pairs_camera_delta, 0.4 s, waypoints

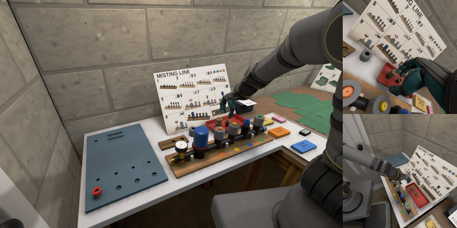R 231 -2 652, 2 86 50, -20 -49 85, 36, tips 13 16 104, 20 65 105, 5 64 105. Camera 1283, -3 -87 -50

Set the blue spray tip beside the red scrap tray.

position x=+77 y=-2 z=-26 rotation rx=-0.2 ry=+0.0 rz=-0.3 grip=+1 thumb thumb_x=+0 thumb_y=-2 thumb_z=+0 index index_x=+0 index_y=-2 index_z=+0 middle middle_x=+0 middle_y=-1 middle_z=+0
